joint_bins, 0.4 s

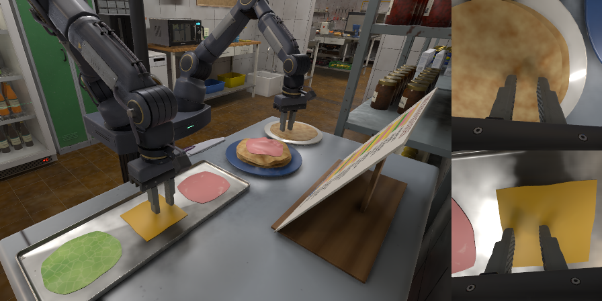R joints 19 40 10 82 -31 58 5, 531 -330 24, 0 0 -100, 0 -100 0, 27. L joints 4 37 3 90 -27 55 -10, 515 238 34, 0 0 -100, -42 -91 0, 23. Torso joints 524. Base. Camera 920 -577 402, -57 67 -48, 75 66 4

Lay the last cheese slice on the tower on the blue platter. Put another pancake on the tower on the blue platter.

128 131 127 128 127 125 128 63 128 131 127 129 127 124 129 54 128 128 128 128
